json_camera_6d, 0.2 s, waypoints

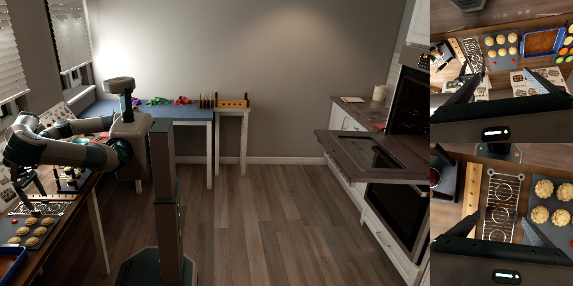R -972 318 1682, 25 88 40, -1 42 -91, 119. L -867 127 1385, -33 85 40, 1 42 -91, 126. Base. Camera 1057, 1 -91 -42
{"right": {"position": [-0.972, 0.318, 1.682], "rotation": [0.967, -0.227, -0.115, -0.009, 0.420, -0.907], "gripper": 0.119}, "left": {"position": [-0.867, 0.127, 1.385], "rotation": [0.943, 0.300, 0.148, 0.007, 0.425, -0.905], "gripper": 0.126}, "base": [0.000, 0.000, 0.000]}

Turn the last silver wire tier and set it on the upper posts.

{"right": {"position": [-0.972, 0.320, 1.683], "rotation": [0.968, -0.223, -0.113, -0.009, 0.419, -0.908], "gripper": 0.119}, "left": {"position": [-0.866, 0.127, 1.384], "rotation": [0.943, 0.300, 0.147, 0.007, 0.423, -0.906], "gripper": 0.126}, "base": [0.000, 0.000, 0.001]}
